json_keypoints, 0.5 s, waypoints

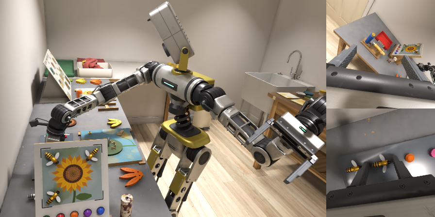R 652 -98 25, 33 -10 -94, -30 -95 0, 57. L 300 618 351, 85 -10 -51, 14 -90 41, 110. Base. Camera 826 822 660, -59 -70 -39, -79 60 12
{"right": {"points": [612.9, -85.7, 138.0, 663.9, -61.2, 25.4, 640.5, -134.6, 25.2]}, "left": {"points": [197.4, 630.1, 412.7, 309.1, 559.8, 378.1, 290.7, 676.9, 324.8]}, "base": [0.0, 0.0, 0.000]}

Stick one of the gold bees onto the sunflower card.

{"right": {"points": [612.2, -86.4, 153.8, 659.9, -72.4, 41.3, 644.2, -124.0, 41.1]}, "left": {"points": [196.9, 630.6, 412.4, 308.5, 559.8, 378.2, 290.9, 677.1, 325.0]}}
